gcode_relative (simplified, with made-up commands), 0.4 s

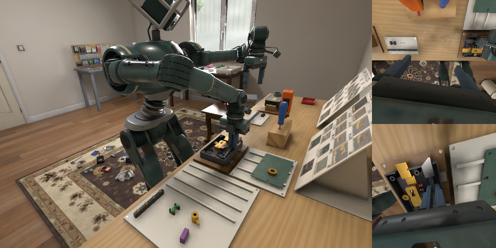R 424 5 33, 1 -1 -100, 100 1 1, 7. L 401 237 246, -1 0 -100, -22 -98 0, 110. Base. Camera 699 -649 454, -57 71 -42, 79 61 -3

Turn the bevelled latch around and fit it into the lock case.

T1 G91 G1 X0.1 Y0.6 Z-4.7 A0.0 B0.0 C0.0 S0.0
